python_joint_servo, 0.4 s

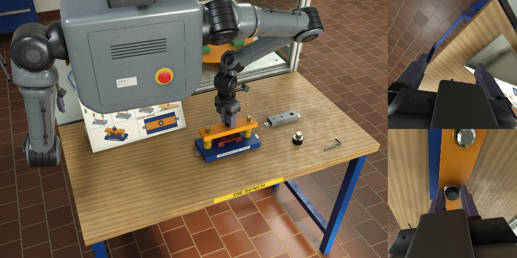R joints 40 77 -94 125 -49 -45 10, 219 -374 133, 7 -14 -99, 91 43 0, 31. L joints -6 10 -3 115 28 -110 17, 380 300 195, 0 0 -100, 63 -77 0, 94. Torso joints 665. Base. Camera -938 119 1144, 73 -22 -64, -29 -96 0
right.servo_j([0.706, 1.349, -1.640, 2.182, -0.855, -0.785, 0.167])
right.gripper.move(0.031)
left.servo_j([-0.108, 0.169, -0.054, 1.999, 0.497, -1.923, 0.289])
left.gripper.move(0.094)
torso.move(0.665)
base.move(0.000, 0.000, 0.000)

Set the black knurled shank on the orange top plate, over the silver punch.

right.servo_j([0.727, 1.380, -1.620, 2.229, -0.913, -0.776, 0.202])
